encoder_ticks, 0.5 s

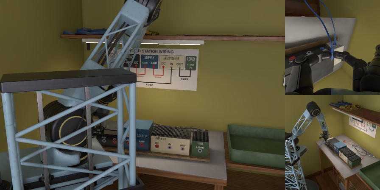R joints 78 37 50 132 23 10 -107, 577 -185 148, 47 30 -83, 53 65 54, 3, tips 0 -15 157, 30 126 155, 0 11 160, -30 126 156. Torso joints 538. Base. Camera -719 98 636, 88 -40 -24, -41 -91 1
2931,2467,2622,3550,2308,2162,834,3,0,-15,157,30,126,155,0,11,160,-30,126,156,538,0,0,2048

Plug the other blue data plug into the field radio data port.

2971,2664,2632,3559,2239,2022,770,0,0,3,145,30,126,155,0,-18,138,-30,127,156,538,0,0,2048
